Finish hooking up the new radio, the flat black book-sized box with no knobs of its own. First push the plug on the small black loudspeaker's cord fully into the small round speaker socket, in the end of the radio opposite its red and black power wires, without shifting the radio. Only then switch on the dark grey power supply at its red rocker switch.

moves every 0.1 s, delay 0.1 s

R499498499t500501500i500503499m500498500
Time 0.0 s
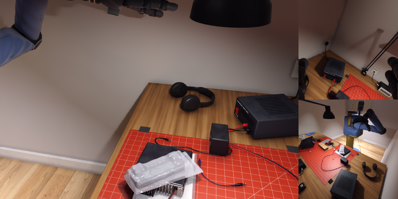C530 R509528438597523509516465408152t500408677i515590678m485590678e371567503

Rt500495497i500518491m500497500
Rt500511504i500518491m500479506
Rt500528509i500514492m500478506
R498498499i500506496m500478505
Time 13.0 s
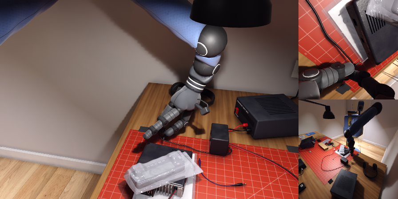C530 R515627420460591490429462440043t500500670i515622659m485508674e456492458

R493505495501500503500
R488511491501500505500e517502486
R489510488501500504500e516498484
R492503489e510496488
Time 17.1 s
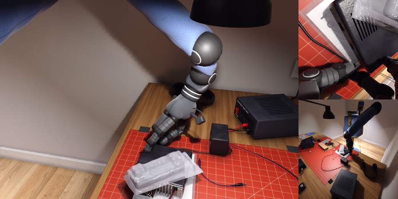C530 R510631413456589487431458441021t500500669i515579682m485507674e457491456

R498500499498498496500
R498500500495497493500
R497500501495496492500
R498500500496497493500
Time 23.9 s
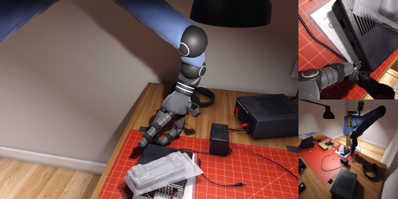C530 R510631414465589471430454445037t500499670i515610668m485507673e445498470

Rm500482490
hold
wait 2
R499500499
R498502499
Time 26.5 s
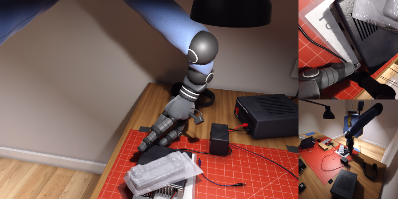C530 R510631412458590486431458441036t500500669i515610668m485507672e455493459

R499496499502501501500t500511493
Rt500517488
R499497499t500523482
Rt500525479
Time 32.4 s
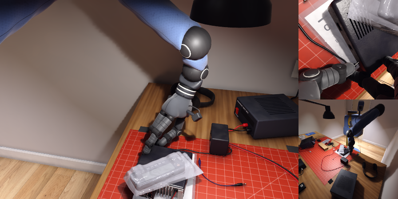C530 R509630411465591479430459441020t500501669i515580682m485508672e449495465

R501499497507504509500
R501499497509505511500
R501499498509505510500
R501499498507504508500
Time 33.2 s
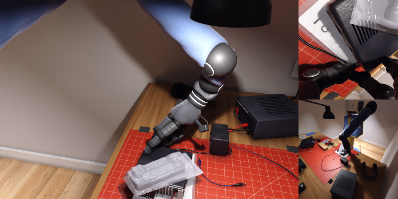C530 R510631410447584494433454442019t500501669i515578682m485508672e468490445

Ri500484503
R498498500498499497500i500483503
R497498500495497493500i500482503
R496498501492495490500
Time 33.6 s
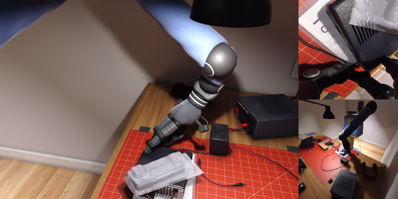C530 R510631410448585493433454442019t500501669i515577683m485508672e466491447

R496498502491494488500i500484503e462513543
R497498501492495489500e464513538
R498498500494496492500
R499499499499499498500
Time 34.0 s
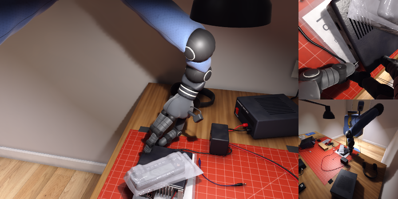C530 R509630411461590479431457442018t500501669i515575683m485508672e450494464

R501499497503502504500
R502500495507505508500
R501500497509506511500
R501499497509505510500
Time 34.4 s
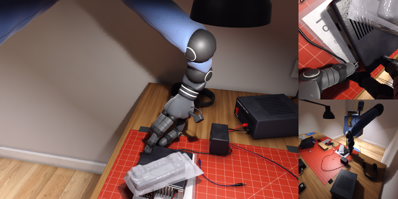C530 R510630410455588483431454443018t500501669i515575683m485508672e460492454

R500499498506504507500
R499499500501501501500
R498498501497498495500
R496497501494495491500
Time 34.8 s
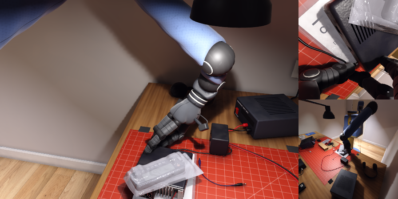C530 R510631410447584489433451444017t500501668i515574683m485508672e465491448

R496497501492494489500
R497498501492494489500
R497498501493495491500
hold
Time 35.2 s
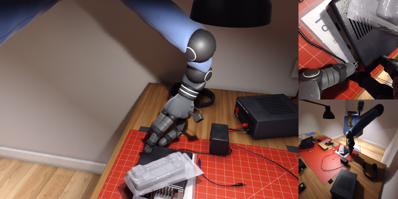C530 R509630411462589475431455444017t500501669i515573683m485508672e447497468

R499499499499499498500
hold
hold
R500498499503501502500
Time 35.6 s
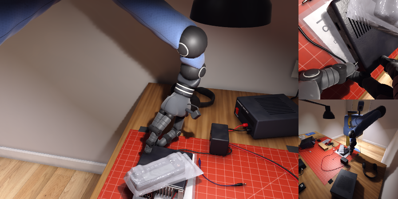C530 R509630411465589472430455444017t500501669i515573683m485508672e445498470

R501498498505503506500
R502499497508505509500
R501499497509506511500
R501499497508506510500
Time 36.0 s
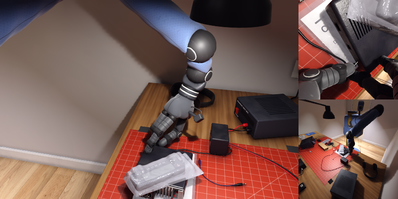C530 R510630410454587481432452444016t500501668i515572684m485508672e459493456

R500499498506504507500
R498498500502501501500
R497497501497498495500
R496497502493495491500
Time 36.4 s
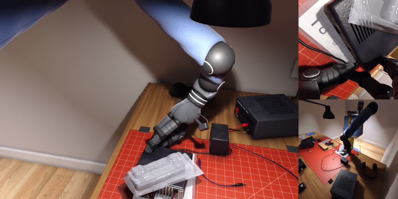C530 R510631410448584487433450445016t500501668i515572684m485508672e462493452

R496498501491494489500
R497498500492494490500i500486502
R498498500493495492500i500484502
R498498499496497495500i500483502
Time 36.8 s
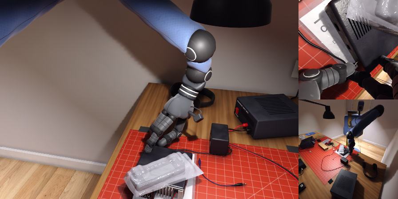C530 R509630410461588473431453445015t500501669i515570684m485508672e447499469

Ri500483502
Ri500483502
hold
hold
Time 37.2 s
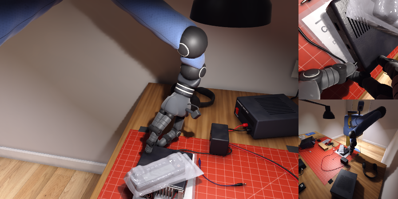C530 R509630410464588470431453445015t500501669i515569684m485508672e445499470

R500499499503501502500
R501499499505503506500e530490473
R502499497507506509500
R502499497509507510500
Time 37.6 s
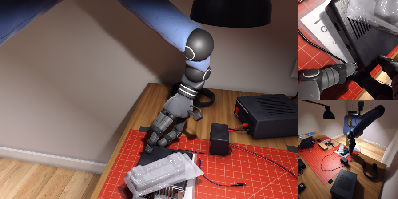C530 R509630410455586476432450446014t500501668i515568684m485508672e455495461

R501499497509506509500
R500499498507504507500
R498498500502501501500
R497498502497498495500
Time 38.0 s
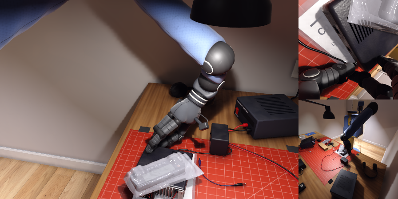C530 R510631409446583486434448446014t500501668i515568684m485508672e466492448

R496498503494495491500
R497498501492493489500
R497498500492494489500
R497498501494495492500
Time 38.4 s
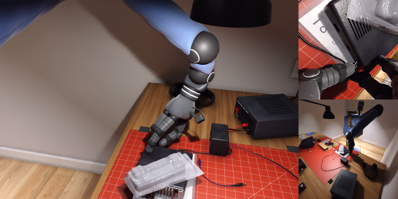C530 R509630410459587472432451446014t500501669i515567684m485508672e450497466

R499499499499499498500
R500499498503502504500
R501499497507505508500
R501499497509507510500
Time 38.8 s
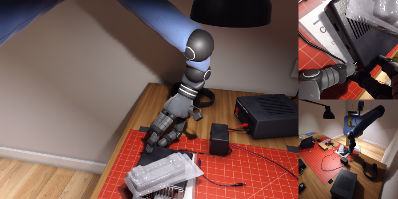C530 R509630410457586473432449446014t500501668i515567684m485508672e451498466

R501499498509506510500
R501499498507505507500
R499498499502501501500
R497498501497497495500
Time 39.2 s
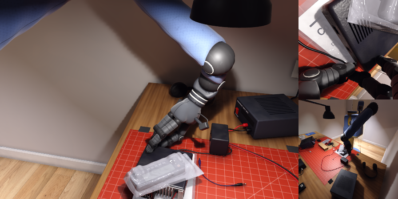C530 R510631409445582485435446447014t500501668i515567684m485508672e466493449

R496498502493495491500
R497497501492493489500
R497498500492494489500
R497498501494495492500
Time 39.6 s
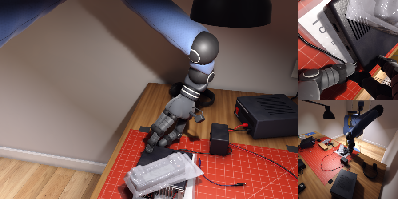C530 R509630410459586471432449447013t500501669i515566685m485508672e450498467

R499498499499499498500
R500499498503502504500
R501499497505504506500
R501498499504503505500
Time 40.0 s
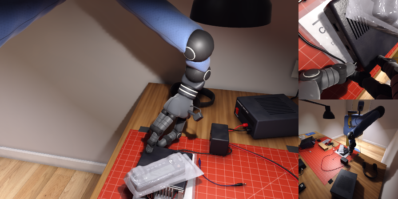C530 R509630410457586471433448447013t500501668i515566685m485508672e450499466

R499498500503502503500
R499498500
R500498501
R500498503
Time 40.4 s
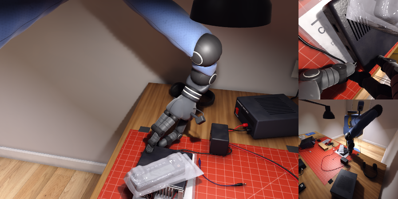C530 R509631410453584475433447447013t500501668i515565685m485508672e456496460

R500498504
R501498505
R501498504
R500498503
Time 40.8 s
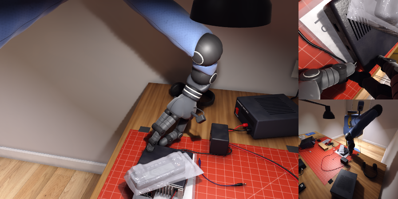C530 R510631411453584475433447447013t500501669i515565685m485508672e456496460

hold
R499498501
hold
hold
Rt500501499i500505500m500506504
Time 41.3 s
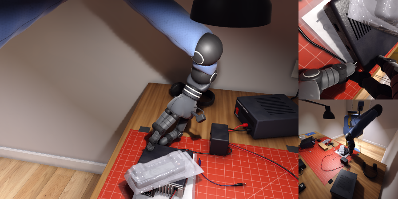C530 R510631412453584475433447447013t500501669i515565685m485508672e456496460

Rt500481505i500509498m500507505
Ri500513497m500507505
Rt500480505i500509497m500507504
Rt500485504i500501498m500500502
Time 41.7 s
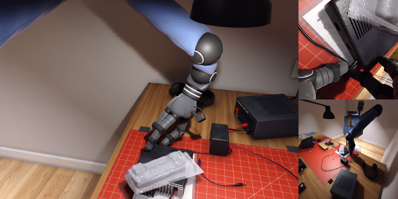C530 R510630412453585475433447447040t500483673i515576682m485515678e456496460

Rt500492503i500502498m500496501
Rt500497502i500502497m500495499
Ri500501497m500496499
Rt500500501i500498498
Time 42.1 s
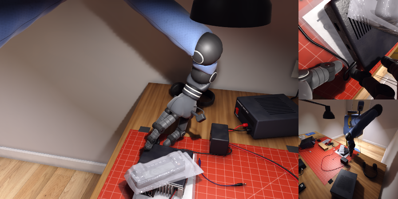C530 R510630412453585475433448447045t500477676i515577680m485512678e456496460

R499499499t500500502i500495500
Rt500499502m500497500
Ri500498500m500497499
R499497499t500497501m500496499
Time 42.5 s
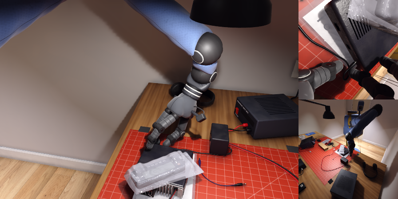C530 R510630412453585475433448447041t500478677i515573679m485511678e456496460

R498488501t500496500
R498477504t500496499m500499500
R501465509501498497500t500499499m500501501e488477495
R506459514503495495500t500501499
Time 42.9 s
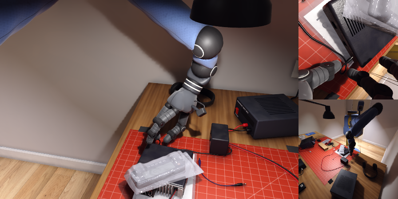C530 R511622414455586475433449446044t500474677i515572679m485509678e452489459

R512464517504491492500t500502500i500500499m500502500
R517475519505489489500
R519480520505488488500m500501500
R519481519505487488500
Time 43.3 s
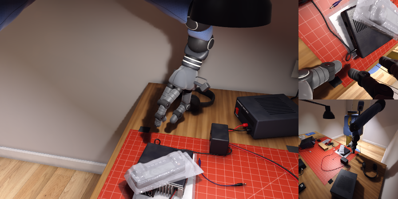C530 R518610422471593476435463433043t500476677i515572678m485510678e439484465

R518484519506487488500
R518490520506488487500
R518495522506488487500
R517497523506488487500
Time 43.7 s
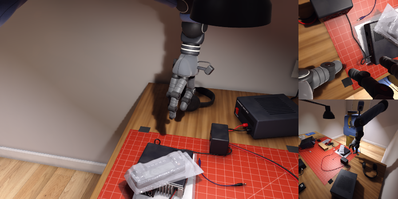C530 R526606430490598480443478421043t500476677i515572678m485511678e431484471

R517498522506488487500
R518499522506488487500
R518499522506488487500e487509511
R518499522506488487500
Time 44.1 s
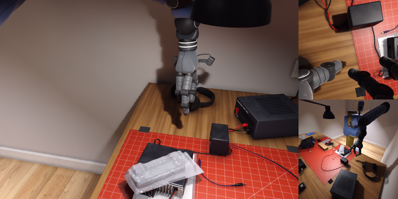C530 R535606441511599488456494410043t500476677i515572678m485511678e422488477

R517499522506488487500
R517499522506488487500
R518499522506488487500
R518500522507487487500
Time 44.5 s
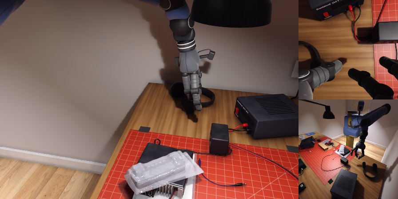C530 R544606452532595502475510404043t500476677i515572678m485511678e416493482

R518501522507487487500e501511505
R520503523506488487500e503512505
R523510527506489488500
R526517530506490489500
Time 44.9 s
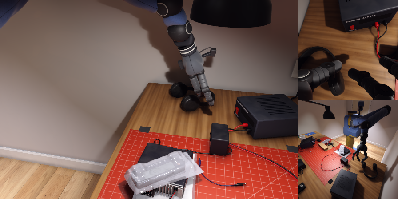C530 R553607462545588515494520402043t500476677i515572678m485511678e416495483

R525520529506491490500
R522518526505492491500
R517514520504494493500
R512511515503496495500e512516501
